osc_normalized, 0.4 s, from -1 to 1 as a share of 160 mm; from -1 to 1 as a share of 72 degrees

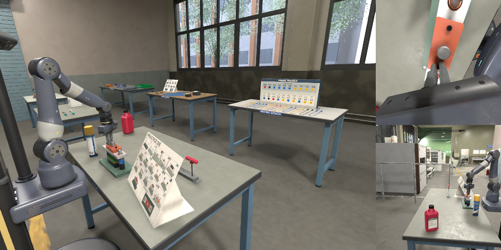R 364 84 147, 2 0 -100, -86 -50 -2, 9. Base. Camera -31 -1090 580, 63 72 -29, 75 -67 -4

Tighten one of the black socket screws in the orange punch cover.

[0.000, 0.000, 0.000, 0.010, 0.003, -0.637, 1.00, 0.000, 0.000, 0.000]
